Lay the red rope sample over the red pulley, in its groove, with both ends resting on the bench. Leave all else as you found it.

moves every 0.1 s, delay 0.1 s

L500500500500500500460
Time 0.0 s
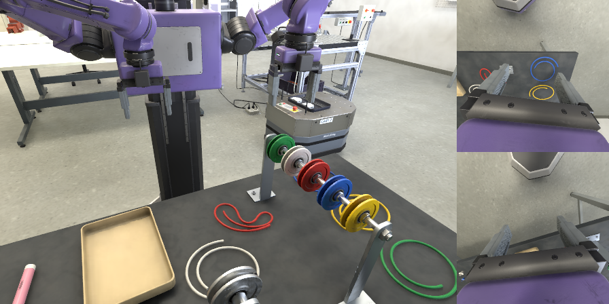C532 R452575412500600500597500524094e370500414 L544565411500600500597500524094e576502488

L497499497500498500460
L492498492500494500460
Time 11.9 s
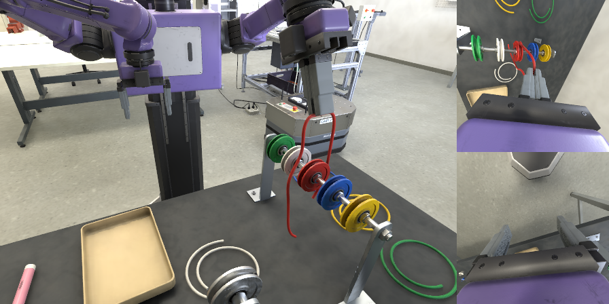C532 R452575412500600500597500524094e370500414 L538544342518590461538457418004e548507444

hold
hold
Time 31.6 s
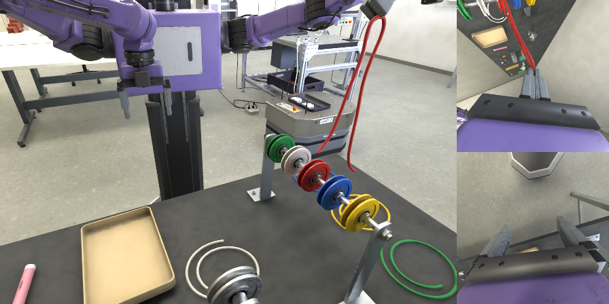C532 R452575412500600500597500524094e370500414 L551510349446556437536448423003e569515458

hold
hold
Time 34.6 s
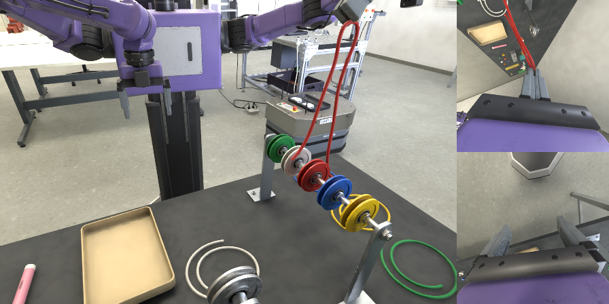C532 R452575412500600500597500524094e370500414 L541511345446557437536448422003e566514456

L494523495504500502500
L497529496506500503500
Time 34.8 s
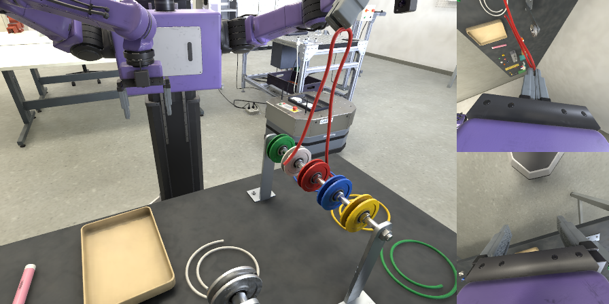C532 R452575412500600500597500524094e370500414 L538513343446557437536448422003e566515455

L499534497508500503500
L500536498509500504500
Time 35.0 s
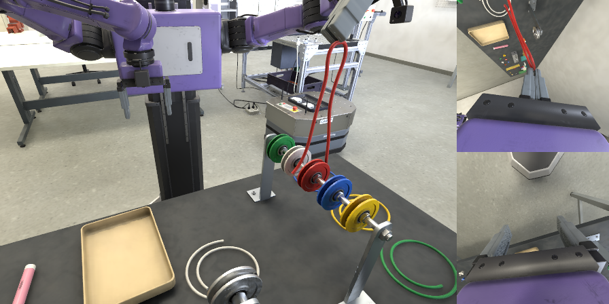C532 R452575412500600500597500524094e370500414 L537518342445558439537451421003e566517454

L500538498509500504500
L500539498509500504500
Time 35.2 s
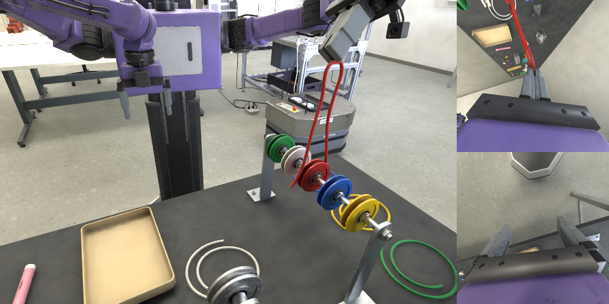C532 R452575412500600500597500524094e370500414 L537524342444559442538456418003e566519453

L499540498510500504500
L499540498511500504500
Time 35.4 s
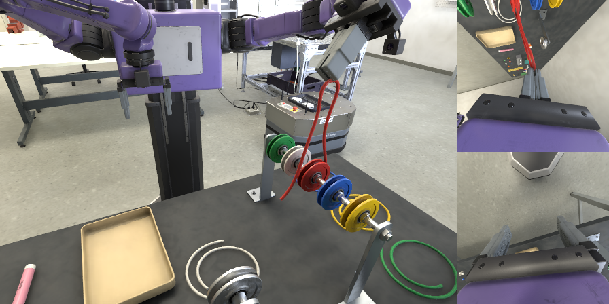C532 R452575412500600500597500524094e370500414 L537531342443561445539461416003e566521452

L499540499511500504500
L499540499510500504500
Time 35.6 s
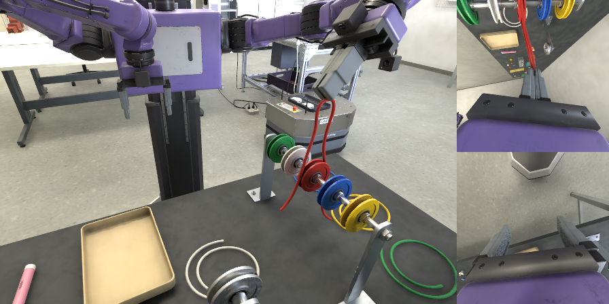C532 R452575412500600500597500524094e370500414 L537537341441563449540468414003e565523451

L499537499509500504500e494517490
L499533499508500504500
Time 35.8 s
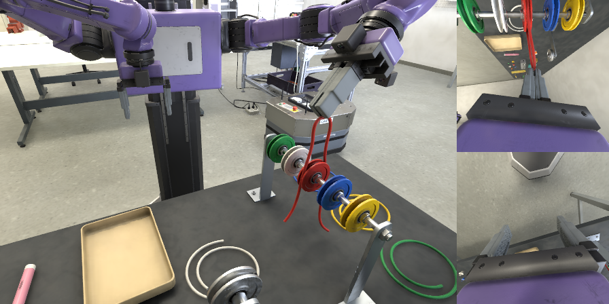C532 R452575412500600500597500524094e370500414 L537542341440564452540472413003e565525449

L499528499507500504500
L497524499505500503500
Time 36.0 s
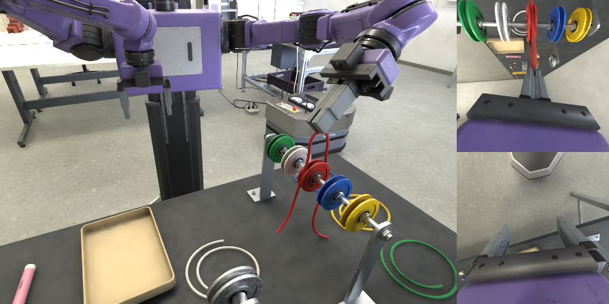C532 R452575412500600500597500524094e370500414 L537550341438565456541479411003e563528447

L496521499505500502500
L497519499504500502500
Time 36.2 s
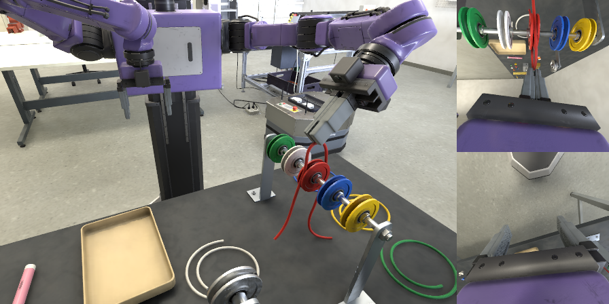C532 R452575412500600500597500524094e370500414 L536555341436565459541484410003e562530446

L497519499504500502500
L497518499504500502500
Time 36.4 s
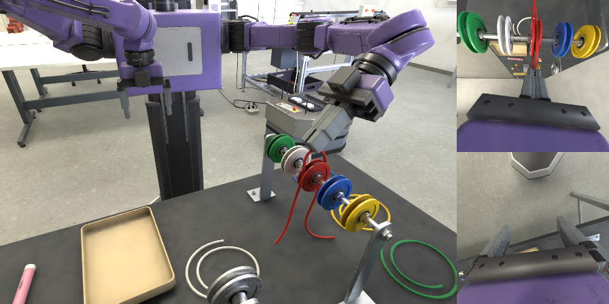C532 R452575412500600500597500524094e370500414 L536558340436565460541486410003e562531445

L498513499
hold
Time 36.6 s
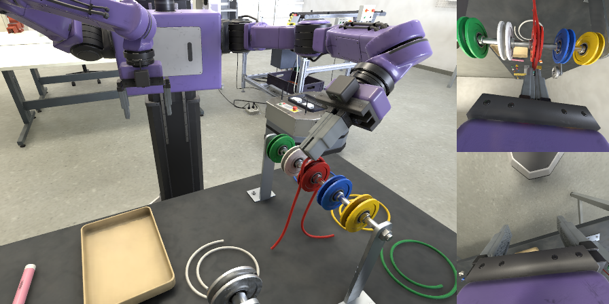C532 R452575412500600500597500524094e370500414 L535561340435565462541489410003e561532444

hold
hold
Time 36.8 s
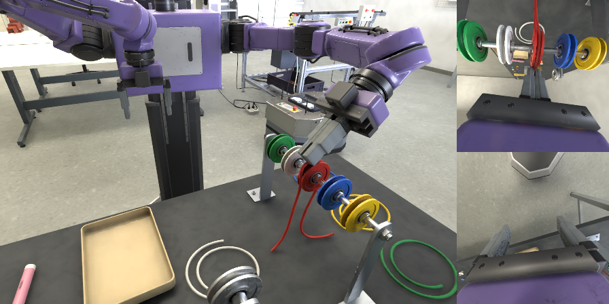C532 R452575412500600500597500524094e370500414 L535563340434566463541490410003e560533444

hold
hold
hold
